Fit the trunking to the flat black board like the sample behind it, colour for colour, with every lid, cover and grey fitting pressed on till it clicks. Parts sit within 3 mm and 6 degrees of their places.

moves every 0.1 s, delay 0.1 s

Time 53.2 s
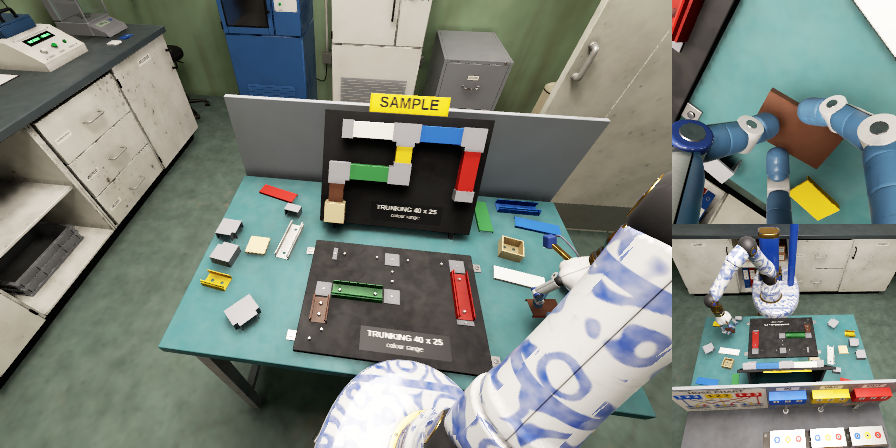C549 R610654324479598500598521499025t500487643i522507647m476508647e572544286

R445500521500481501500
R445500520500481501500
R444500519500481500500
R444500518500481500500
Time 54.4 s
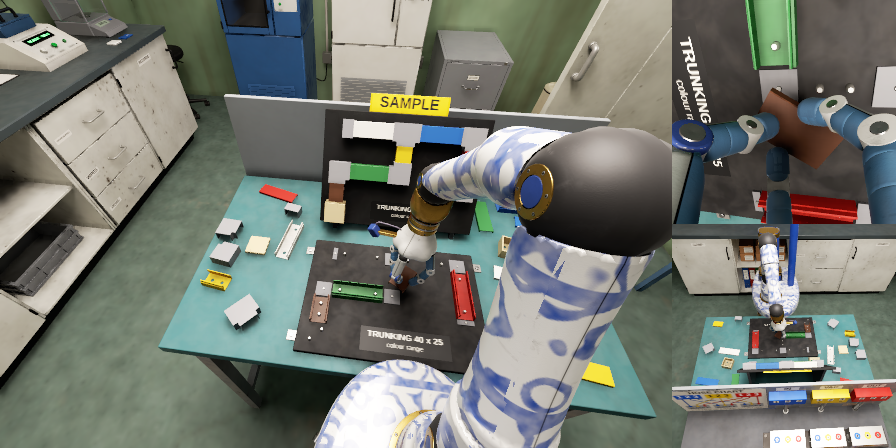C549 R536654340487598483564521574025t500487643i522507647m476508647e548539289

R444500481500482501500
R444500480500482501500
R447500480500482501500
R450500484500483500500
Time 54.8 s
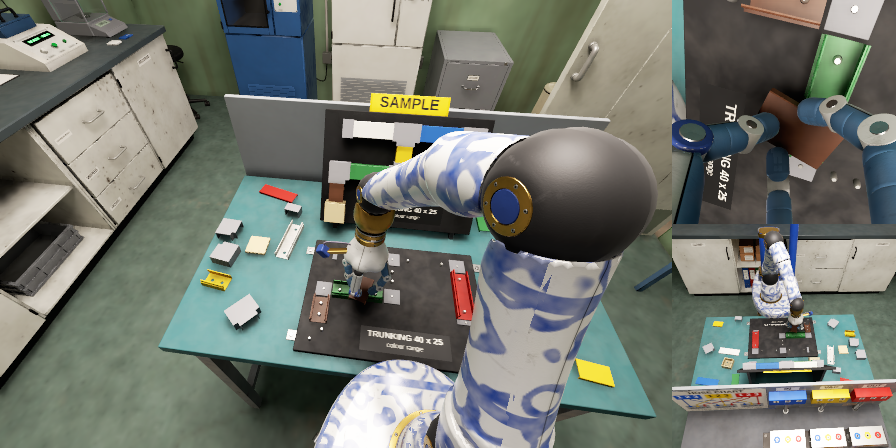C549 R511654331493598480540521589025t500487643i522507647m476508647e540538287

R454501488500485500500
R462505492500487501500
R471508496500490501500
R484512498
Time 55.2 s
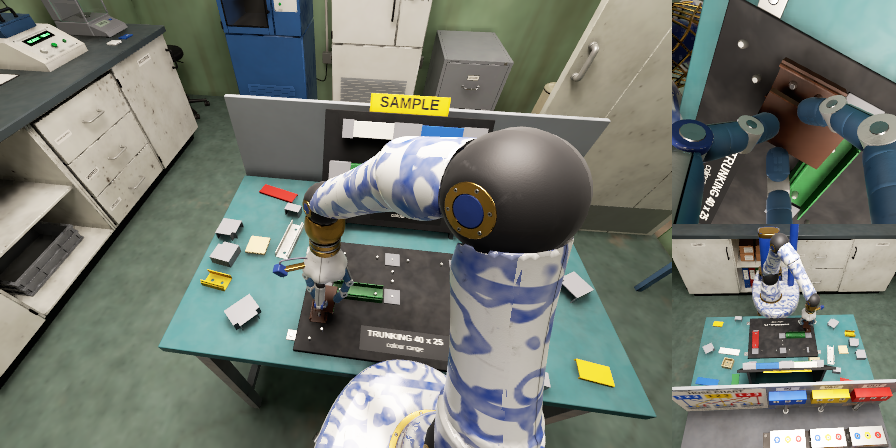C549 R493655326497598479520521596025t500487643i522507647m476508647e533540290

R494513500500498501500
R500508500
hold
hold
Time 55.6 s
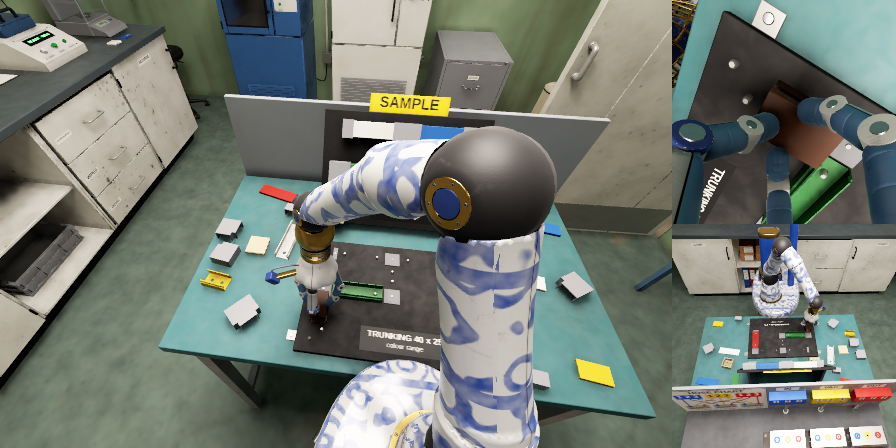C549 R490659326498598479516522596025t500487643i522507647m476508647e531542294

hold
R500500500
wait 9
R500501500500501500500
R501502500
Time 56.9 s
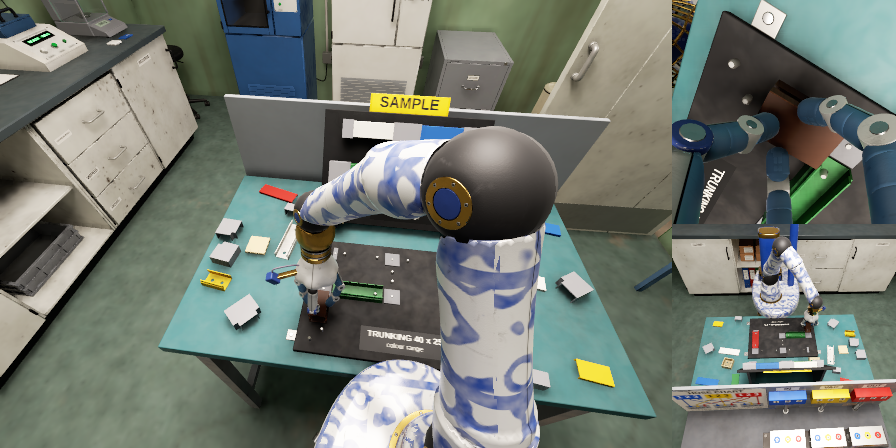C549 R490659326497598479517521596025t500487643i522507647m476508647e531542294

R501503500
R500504500
R500504500
R500505500
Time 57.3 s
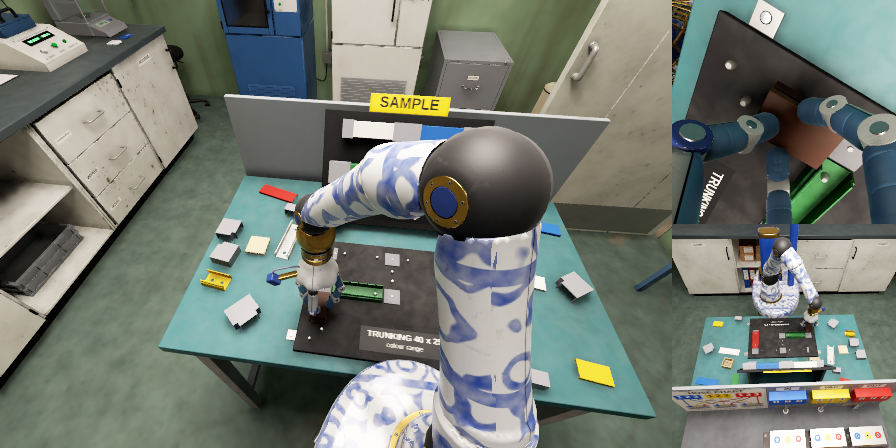C549 R491661326497598479517521596025t500487643i522507647m476508647e531543295

R500508500
R500510500
R500512499i486499495
R500514498
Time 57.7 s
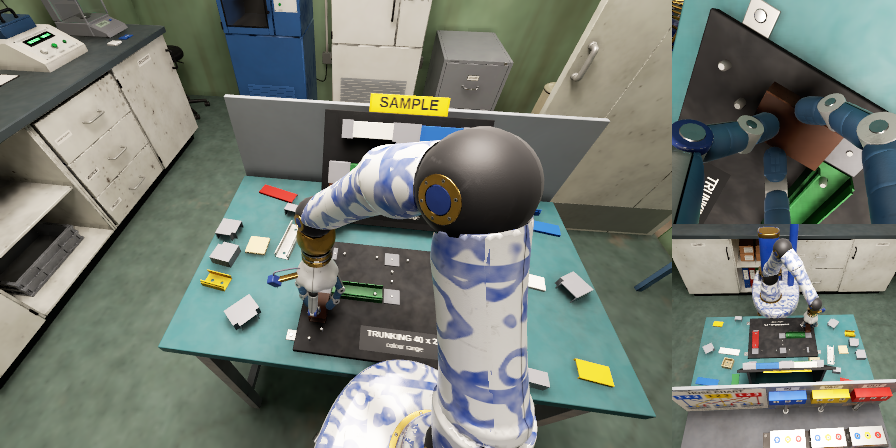C549 R490663327497598479517521596024t500487643i522504646m476505646e530544297

R500512498
R500510498t500497502i490504499m511503499
R500505498
R500498498
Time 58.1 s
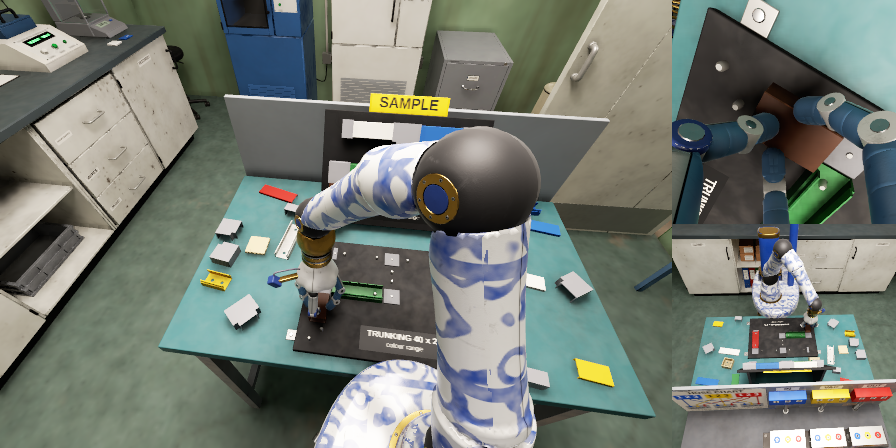C549 R490664327497598479517521596024t500487643i522504645m475505645e530544297

R500495498m511503498
R500495499
R500496500t500500499i489499496m512499496
Rt500501499i488498495m513498495
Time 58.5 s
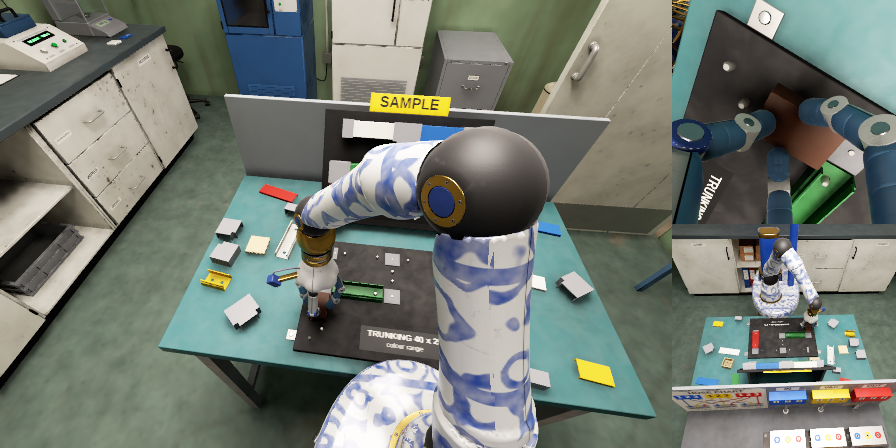C549 R491662326497598479517521596027t500485645i522508647m476509647e530543296

Rt500502499i487497495m514497495
Rt500502499i486497494
Rm515497495
hold
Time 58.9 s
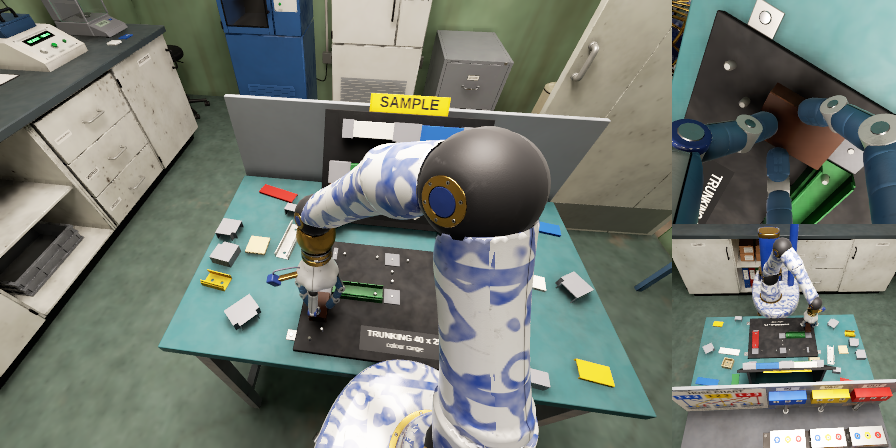C549 R491661326497598479517521596026t500486643i522507647m476508647e531543295

Ri486498495
hold
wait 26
R500502500i487496495m514496495
R500505500t500494502i493500497m508499497
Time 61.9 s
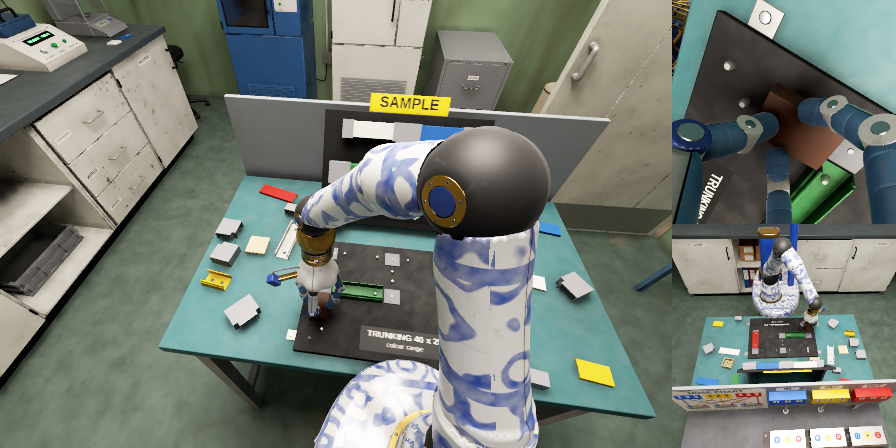C549 R490662326497598479517521596025t500487643i522507646m476508647e531543295

Rt500482503i505507499m497506499
R500500500t500473503i514512500m488511500
R500499500t500478502i516513501m486512501
R500498500i512511501m489511501
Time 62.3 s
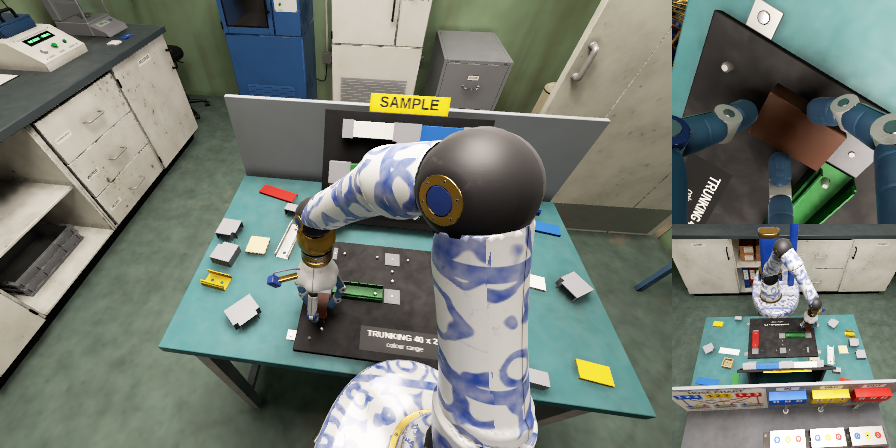C549 R490663326497598479517521596051t500466646i529514646m470514646e530543296

R500493500t500495500i505506500m495506500
R500488501i501502500m499502500
R497486508501498500500
R493487518502496500500
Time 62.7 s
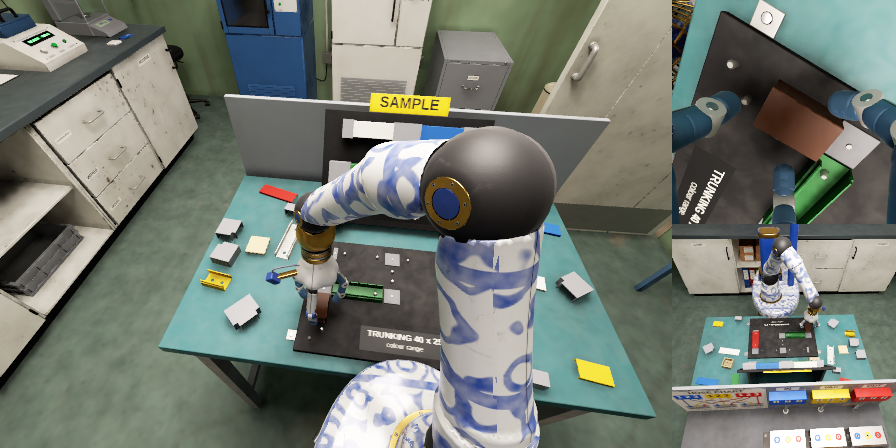C549 R490659327497598479517521596070t500457647i537521646m463522647e531542294

R488492532503493499500
R484497544505491499500
R481500551506489500500
R480500553507489500500
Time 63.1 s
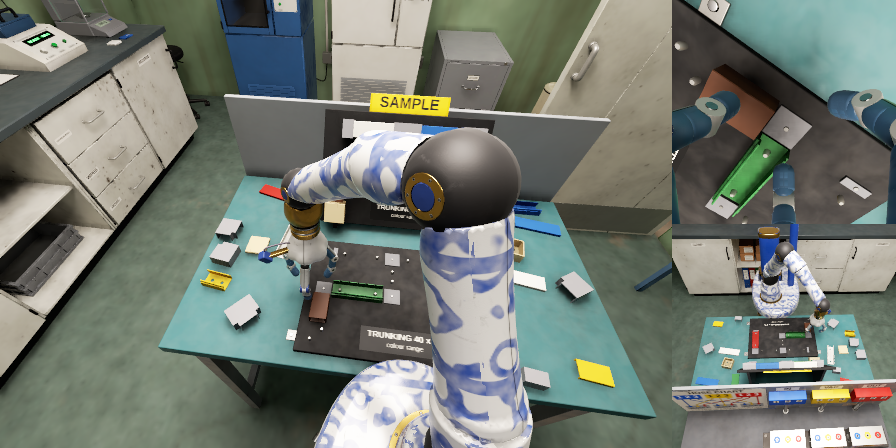C549 R485656342500599484506516599069t500457647i537521646m463521647e528546300

R479500554507489500500
R479500554507488501500
R481500551507489501500
R483502545506490501500
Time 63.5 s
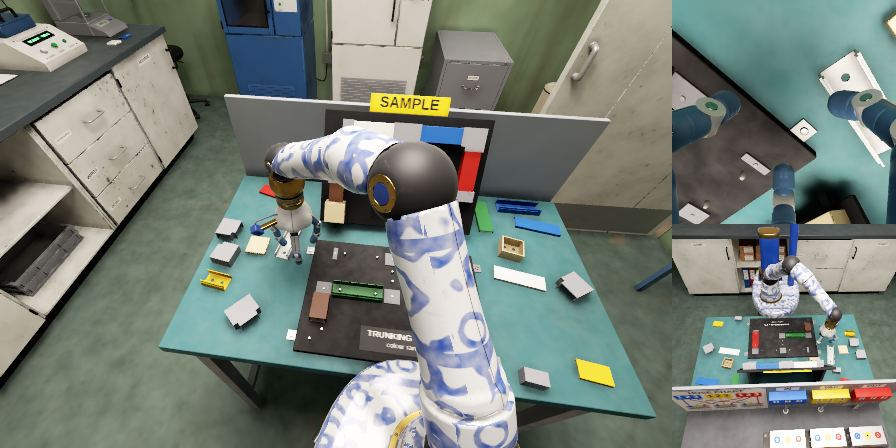C549 R476656366501600493489507599069t500457646i537521646m463521647e522557312

R486506537505492501500
R489509528505494501500
R493512516503496501500
R497514506
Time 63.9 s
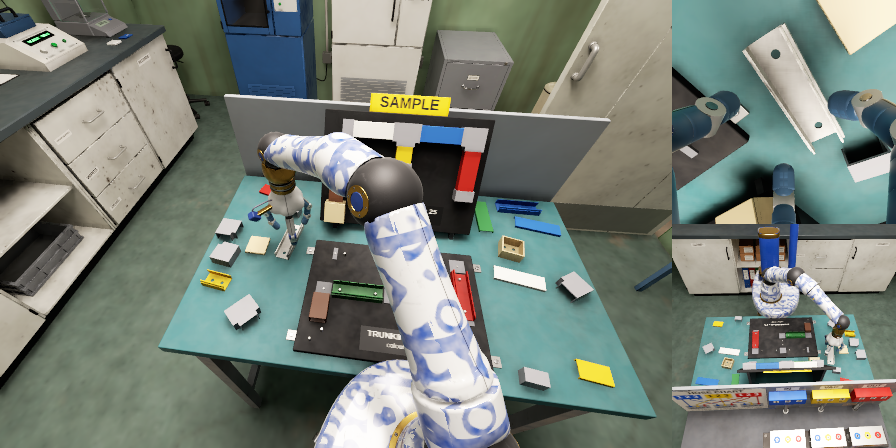C549 R470659381501600499478501598069t500457646i537521646m463521647e517568320

R500509501
hold
R500500499501500500500
hold
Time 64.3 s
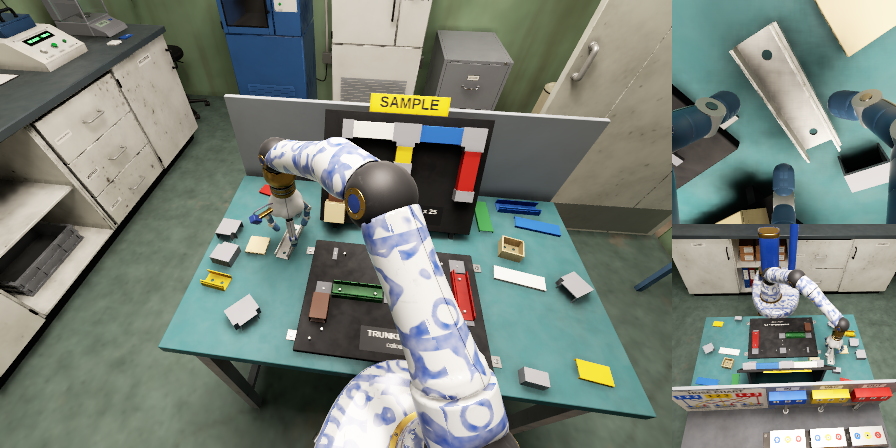C549 R470662382500600500477501597069t500457646i537521646m463521647e516571321

R500500500
hold
R500504500
R500508499
R500513500
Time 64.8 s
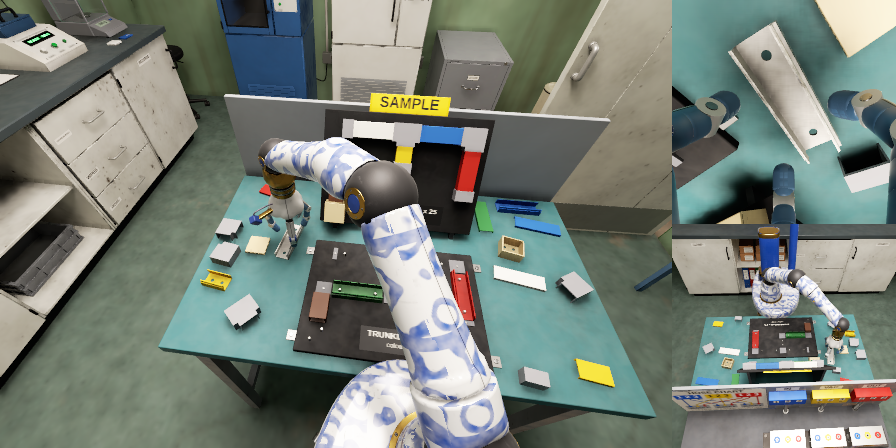C549 R470663382500600500477500597069t500457646i537521646m463521647e516571321

R500516500
R500514500
R500508500
R500503500
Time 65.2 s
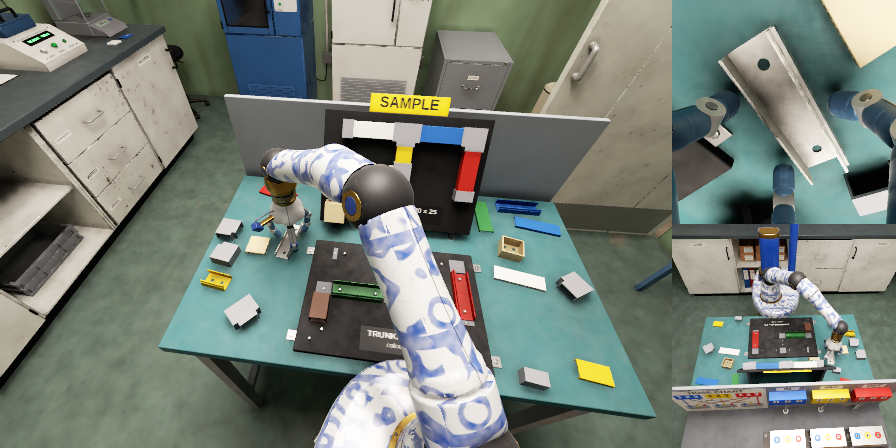C549 R470669381500600500477500597069t500457646i537521646m463521647e515573322

hold
hold
R500501499t500503500i498499500m503499500
R500502499t500508500i493496500m508496500
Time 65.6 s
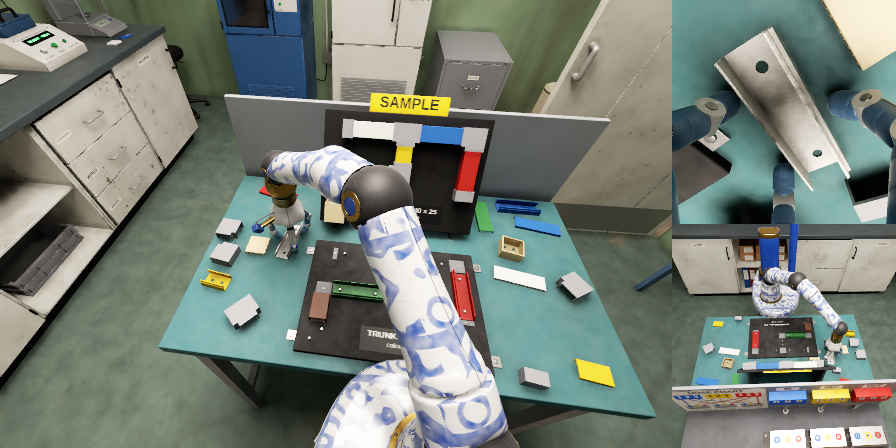C549 R470670381500600500477500597069t500457646i537521646m463521647e515574323

Rt500512500i490494500m511494500
Rt500512500i490494500m510494500
Rt500502499i497498499m504498498
Rt500503498i492496497m506498497
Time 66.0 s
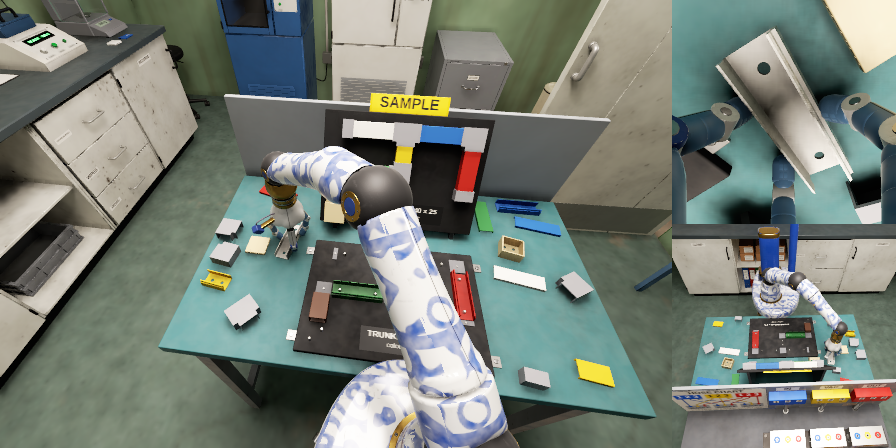C549 R470670381500600500477500597051t500468647i531518647m471516647e515574323

Ri492495497
Rt500506499i490494497m507498499
Ri491494498
Rm507499499
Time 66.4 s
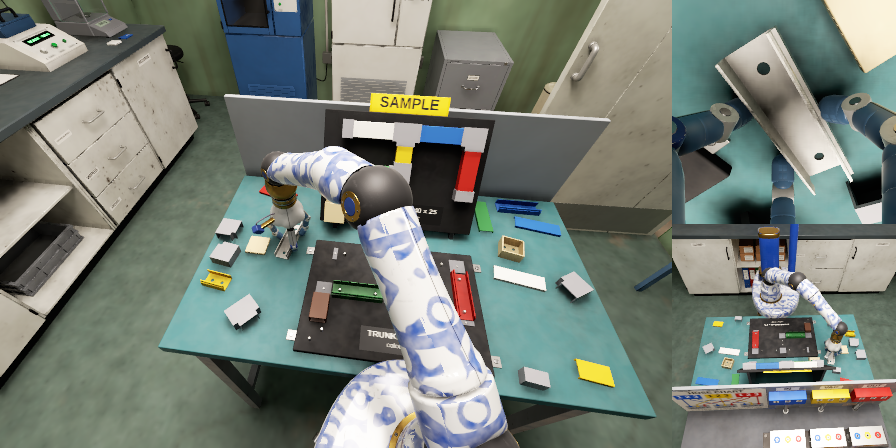C549 R470670381500600500477500597050t500468646i531518646m472515646e515574323

hold
Rt500504499
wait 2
R500491500m506501498
R501481499500501500500
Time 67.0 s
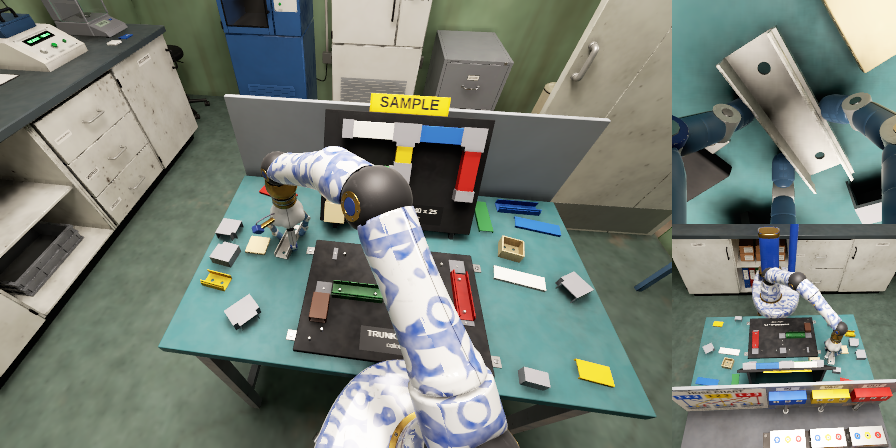C549 R470670381500600500477500597049t500469646i531518647m473515646e515574323

R505472491500506500500i490495497m506497498e509481491
R510469482500513501500
R517474474500522501500
R522483469500528500500
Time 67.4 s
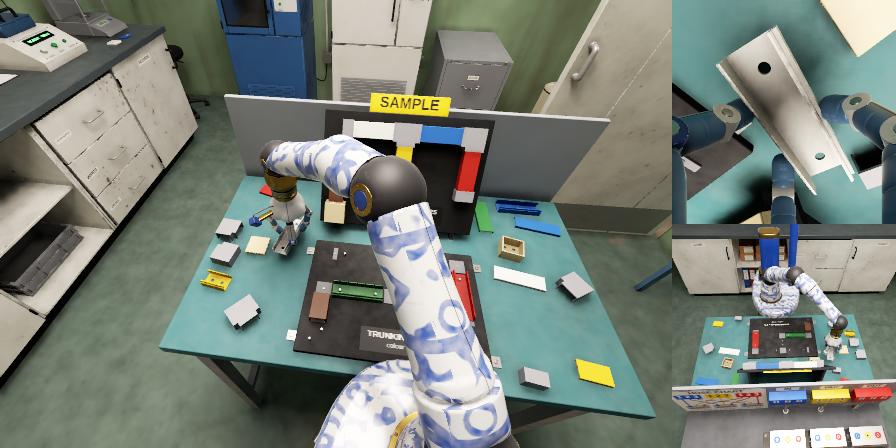C549 R472660377500600500487500599049t500469646i531518647m473514646e519565318

R529490472500531500500
R535494478500532500500
R539497485500532500500i492494498m506500499
R541499491499531499500
